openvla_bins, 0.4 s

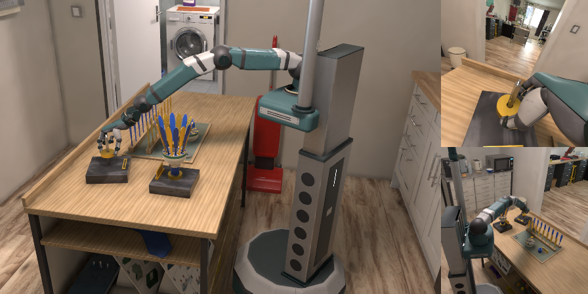R -449 16 1692, -16 99 4, -95 -16 26, 31, tips 15 14 124, 15 76 125, 6 45 63. Base. Camera 882, 3 -89 -45

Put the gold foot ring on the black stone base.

127 155 141 128 127 130 42 128 128 128 128 128 128 128 128 128 128 128 128
